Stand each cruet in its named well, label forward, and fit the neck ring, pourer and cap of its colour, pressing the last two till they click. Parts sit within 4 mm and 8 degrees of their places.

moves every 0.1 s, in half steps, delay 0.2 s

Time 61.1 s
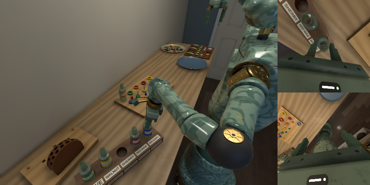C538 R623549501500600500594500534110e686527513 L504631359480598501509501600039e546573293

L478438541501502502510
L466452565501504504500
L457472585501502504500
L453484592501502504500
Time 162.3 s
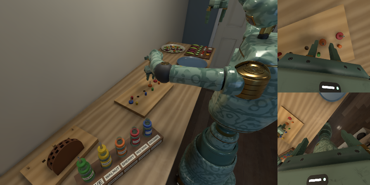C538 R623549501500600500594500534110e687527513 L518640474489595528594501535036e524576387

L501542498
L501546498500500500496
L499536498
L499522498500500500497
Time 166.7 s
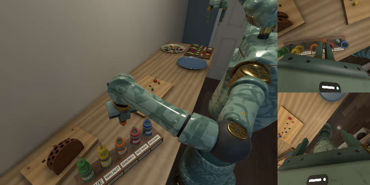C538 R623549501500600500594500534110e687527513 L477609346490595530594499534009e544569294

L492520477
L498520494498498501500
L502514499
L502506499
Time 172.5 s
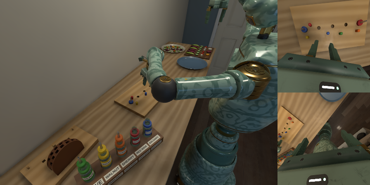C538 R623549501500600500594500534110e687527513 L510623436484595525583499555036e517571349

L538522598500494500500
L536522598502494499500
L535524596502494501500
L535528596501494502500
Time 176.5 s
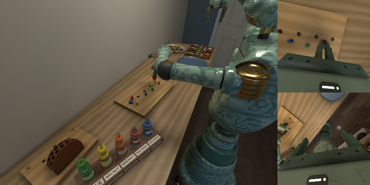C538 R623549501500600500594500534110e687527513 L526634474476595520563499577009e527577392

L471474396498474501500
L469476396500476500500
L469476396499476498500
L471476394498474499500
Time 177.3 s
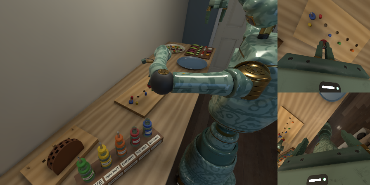C538 R623549501500600500594500534110e687527513 L513623431471595510531499595009e517569353

L471478394498476501500
L469478395498476499500
L469478395498476499500
L471478394500476500500
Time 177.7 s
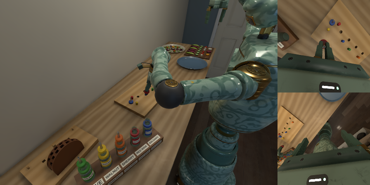C538 R623549501500600500594500534110e687527513 L506618409470595505514499599009e519567333

L471478394500474500500
L471480394498474501500
L471480394498476501500
L471482394498474501500
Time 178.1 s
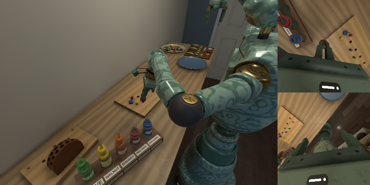C538 R623549501500600500594500534110e687527513 L500613386470595500496499600009e527566314

L471484396498474501500
L472488398498474499500
L474494406499476498500
L480504427500484500500
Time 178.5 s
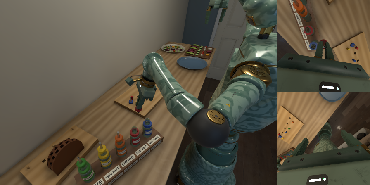C538 R623549501500600500594500534110e687527513 L493610364471595494478499597009e537568301

L489516453498492501500
L494520477
L498520494
L500514500
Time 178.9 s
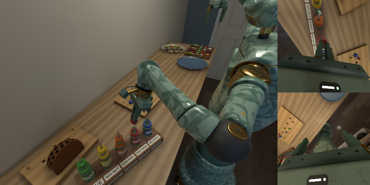C538 R623549500500600500594500534110e687527513 L489611348472596490465500594009e544569294

L502506499
hold
hold
hold
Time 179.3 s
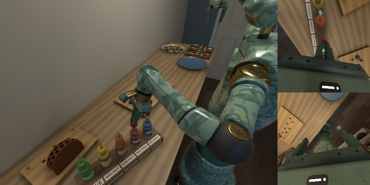C538 R623549501500600500594500534110e687527513 L489614348472596490465500594009e545570293

L502506499
L501512498
L501512498
L502508499
L500508500
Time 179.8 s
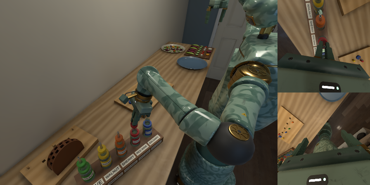C538 R623549501500600500594500534110e687527513 L489615347472596490466500594009e545570293

L500508500
hold
hold
hold
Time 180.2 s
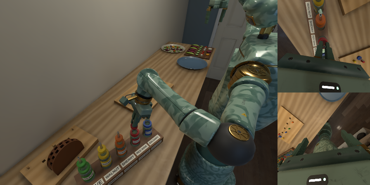C538 R623549501500600500594500534110e687527513 L489617347472596490465500594009e545570293

L500510500
L500520500
L502522499
L502520499
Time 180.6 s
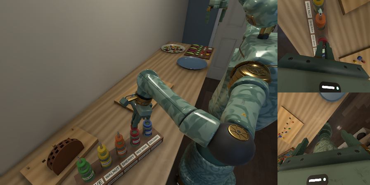C538 R623549501500600500594500534110e687527513 L489619347472596490466500594009e545570293

L501522498500500500500
L501526498
L499526498
hold
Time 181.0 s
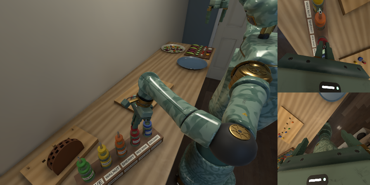C538 R624549501499600500594500534110e687527513 L489620348470595490466499594009e545570293

hold
L501514498
L501504498501500496516
hold
L501504498
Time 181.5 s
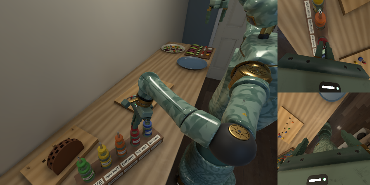C538 R623549501500600500594500534110e687527513 L489620348471595490466500594013e545570293

hold
L499500498
L499482498
L499458504
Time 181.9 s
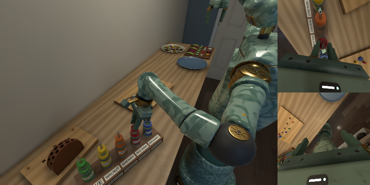C538 R623549501500600500594500534110e687527513 L489620347472595490466500594025e545570293

L500438521499506498500
L499434540499514498511
L495462570501518498500
L489500594501520496500e445484555
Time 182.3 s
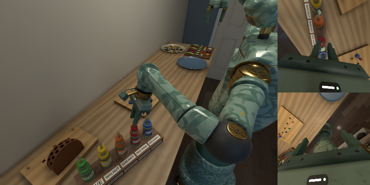C538 R623549500500600500594500534110e687527513 L489611350472596491468500595027e544569294

L490524605501520496500e443486564
L490532605501520498500e448492568
L491538602501520498500
L492542600501518498500
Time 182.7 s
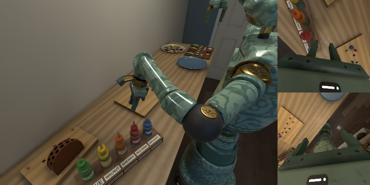C538 R623549501500600500594500534110e687527513 L487611370474596495483500598036e533566305

L492544600501518498500
L492544598501518498500
L490546598501518498500
L490546598501518498500
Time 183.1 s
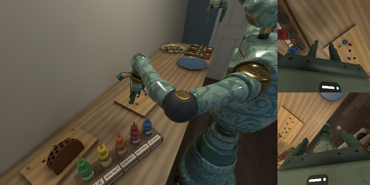C538 R623549501500600500594500534110e687527513 L485620391476597498496501600036e524567321

L491548596499518498500
L493552593499516498500
L494550583501514498500
L494544568502512499500
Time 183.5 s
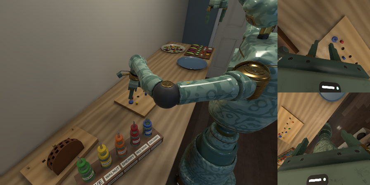C538 R623549501500600500594500534110e687527513 L483630412478598501509501600036e518571340

L495536543500508500500
L498524521
L498514509
L499506502
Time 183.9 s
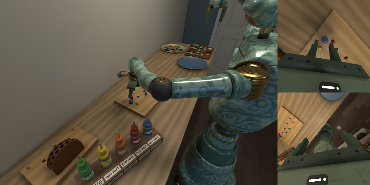C538 R623549501500600500594500534110e687527513 L482639425480598502516501599036e517576355

hold
hold
hold
L500516500501500502496
L500532500501500502493
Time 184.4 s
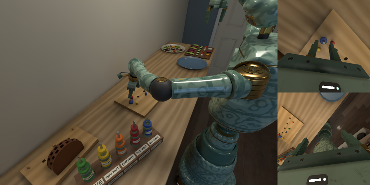C538 R623549501500600500594500534110e687527513 L482640425480598502516501599036e517577356

L500544500500500500500
L501546502500500500496
L502538499
L500522500500500500497
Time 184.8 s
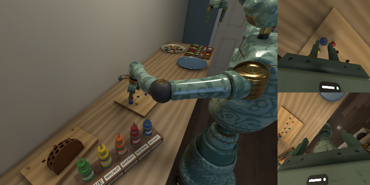C538 R623549501500600500594500534110e687527513 L482647426479598502516501599025e518582357

L500510500
hold
L502500499
L502500499500500500478
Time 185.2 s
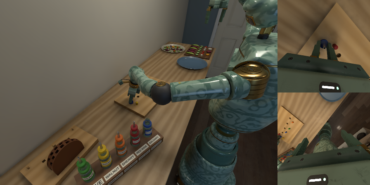C538 R623549501500600500594500534110e687527513 L481652426479598502516501599022e518584358

hold
hold
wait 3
L499480498
L501456496
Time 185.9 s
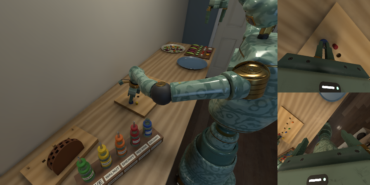C538 R623549501500600500594500534110e687527513 L482652426479598502516501599009e518584358

L507432479502500499500
L515422458
L522424438
L526432422
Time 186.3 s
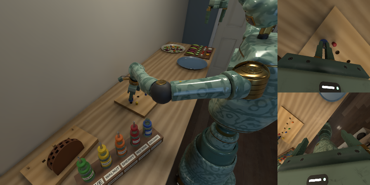C538 R623549501500600500594500534110e687527513 L482644424479598503516501599009e517579354

L530444415
L531448410
L533452408
L534454407
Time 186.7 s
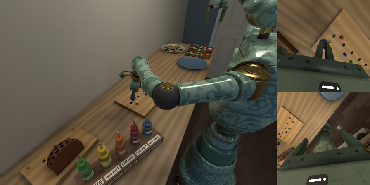C538 R623549501500600500594500534110e687527513 L487629409479598504516500599009e518572337

L534456405
L534456405
L534460407
L534462405
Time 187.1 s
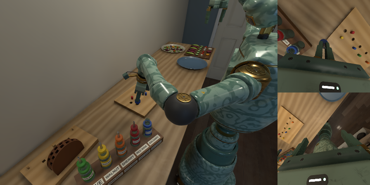C538 R623549501500600500594500534110e687527513 L494619389479598503516500599009e525568317

L533468408
L530474413
L521492434
L515508456
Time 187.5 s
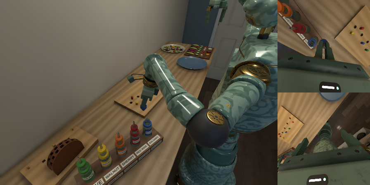C538 R623549501500600500594500534110e687527513 L501611370479598504517500599009e538568300

L507518479
L502520491
L501514498
L502506499
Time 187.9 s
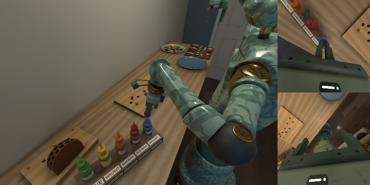C538 R623549501500600500594500534110e687527513 L505612360480598503516500599009e546570293

hold
L500500500
hold
hold
hold
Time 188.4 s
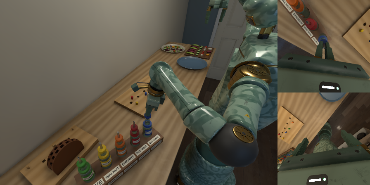C538 R623549501500600500594500534110e687527513 L505614360480598503516500599009e546570292

L499504498
L499508498
L499508498498500501500
L500508500
L500508500
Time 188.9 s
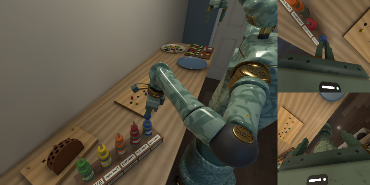C538 R623549501500600500594500534110e687527513 L504616359480598503517500599009e546570292

L502508499
hold
hold
L500500500
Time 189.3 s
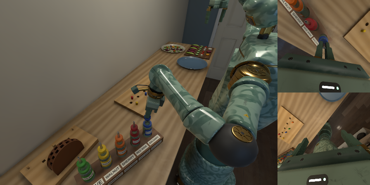C538 R623549501500600500594500534110e687527513 L505617359479598502517501599009e546570292

hold
L500502500
L500510500
L502518499
L502520499
L500518500
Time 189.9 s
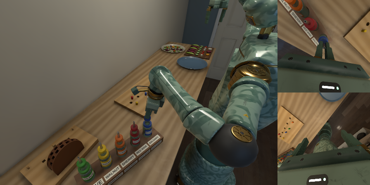C538 R623549501500600500594500534110e687527513 L504619359480598502517501599009e546570292

L499518498
L499522498
L499524498
hold
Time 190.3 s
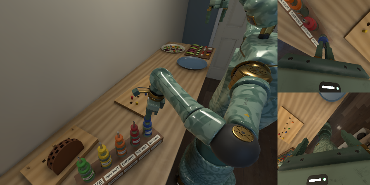C538 R624549501499600500594500534110e687527513 L505620359478598503517501599009e546570292

hold
L499512498
L499504498499500496516
L499502498
hold
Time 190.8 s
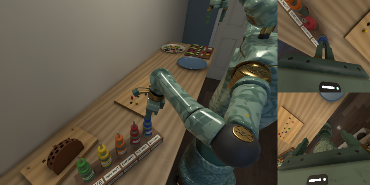C538 R624549501499600500594500534110e687527513 L505621360478598503517501599009e546570292

hold
L500498500
L500480500
L501458504501500502500
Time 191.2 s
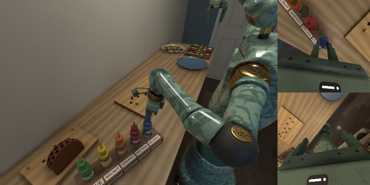C538 R623549501500600500594500534110e687527513 L505621359480598502517501599025e546570292

L503440520501502504500
L507434540501504504507
L511462570501506504500
L514496594502506506500e440484560
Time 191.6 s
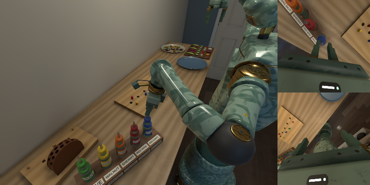C538 R623549500500600500594500534110e687527513 L505609363478597503518501598031e543569295

L517516605502506506500e436482570
L519524605502506506500
L518532601502506506500
L518536601504506505500
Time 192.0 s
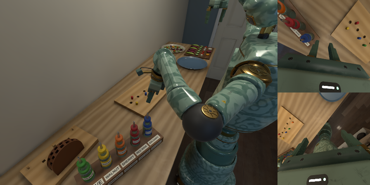C538 R623549501500600500594500534110e687527513 L508610382474596504522501598032e533566305

L518536601504504505500
L518536601504504505500
L520538600502506506500
L520540600502506506500
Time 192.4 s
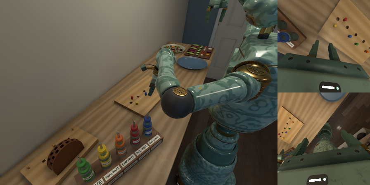C538 R623549501500600500594500534110e687527513 L512617403470595506525501597032e522567325

L517540599504504505500
L517540597504504505500
L517542597504506505500
L517542597504506505500
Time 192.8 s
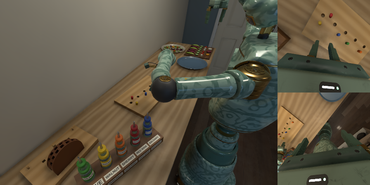C538 R623549501500600500594500534110e687527513 L515626424467594509528501596032e517570346

L517542597504506507500e512512596
L516544593502504508500e518506595
L513542584504504505500e521508583
L513540569503504503500e523508566
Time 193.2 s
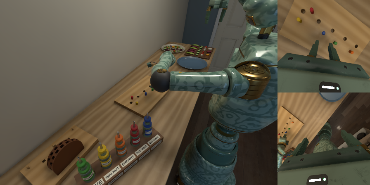C538 R623549501500600500594500534110e687527513 L519635445463592511532501595032e518575367

L508532545e517508545
L503522524
L500514508
L499506502
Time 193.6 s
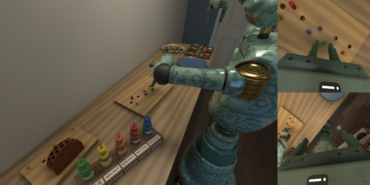C538 R623549501500600500594500534110e687527513 L521642458461591513533501594032e523576382

hold
hold
hold
L499512498
L499526496500500500497
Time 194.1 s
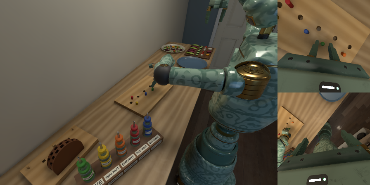C538 R623549501500600500594500534110e687527513 L521644459461591513533501594032e523577384

L499536498e503512503
L498540499e504506507
L500532500
L502518499
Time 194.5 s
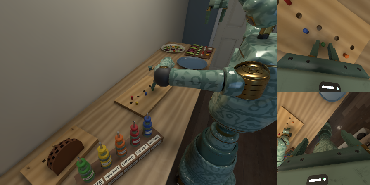C538 R623549501500600500594500534110e687527513 L521649459461591513533501594029e523580384

L499508498
L499504498
hold
hold
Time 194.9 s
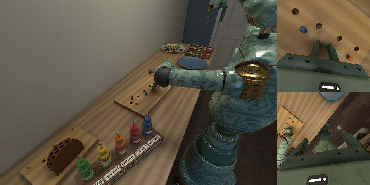C538 R623549501500600500594500534110e687527513 L521654459461591513534501594029e524581385

L500498500500500500471
hold
hold
hold
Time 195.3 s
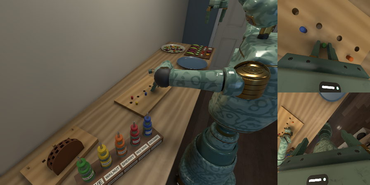C538 R623549501500600500594500534110e687527513 L521654459461591513534501594015e524581385

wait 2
L497482490
L490464478
L476458453
L461458426
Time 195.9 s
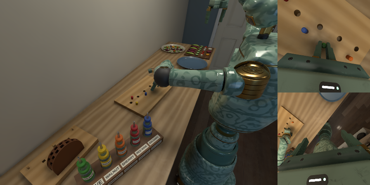C538 R623549501500600500594500534110e687527513 L520651457461591513534501594015e524580384

L452460410
L451464406500500500500
L449466406
L449468406
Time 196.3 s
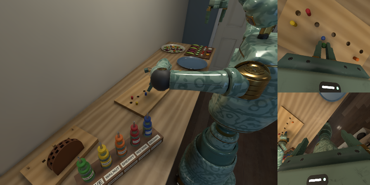C538 R623549501500600500594500534110e687527513 L512643442461591514534500594015e518574369

L450468404
L450468404
L451468406e517482404
L451470408e523482411
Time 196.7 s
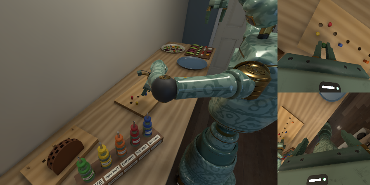C538 R623549501500600500594500534110e687527513 L500635419462591514534500594015e518569340

L449470406
L448470404
L451470406
L451470406
